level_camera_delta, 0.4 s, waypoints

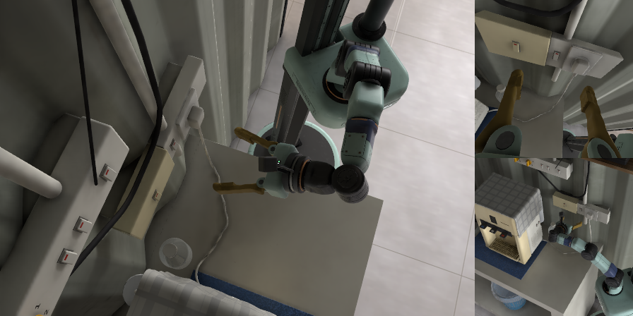R -15 719 228, -85 42 31, 34 0 94, 100. Camera 1097, -1 95 31, 100 1 0

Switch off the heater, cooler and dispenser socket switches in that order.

done
